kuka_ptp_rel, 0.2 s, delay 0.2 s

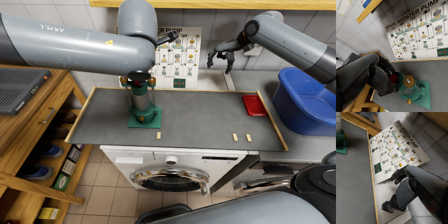R joints 42 79 -33 97 94 -61 -12, 623 -355 166, 0 -1 -100, 81 58 -1, 67, tips 16 5 124, 27 88 125, 6 89 125, -13 41 67. L joints 110 50 -91 121 77 -88 118, 527 4 237, 0 -1 -100, -91 -42 1, 32, tips 17 -23 123, 26 -71 124, 6 -71 124, -13 -41 67. Torso joints 648. Base. Head -12 52. Camera 124 -16 546, 61 -13 -78, -21 -98 0

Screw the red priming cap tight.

R: PTP_REL {A1 -0.07, A2 -0.03, A3 0.05, A4 -0.23, A5 0.16, A6 0.02, A7 -0.27}
R: GRIP(68.1)
L: PTP_REL {A1 0.02, A2 -0.30, A3 0.01, A4 -0.26, A5 0.04, A6 -0.08, A7 0.00}
L: GRIP(32.1)
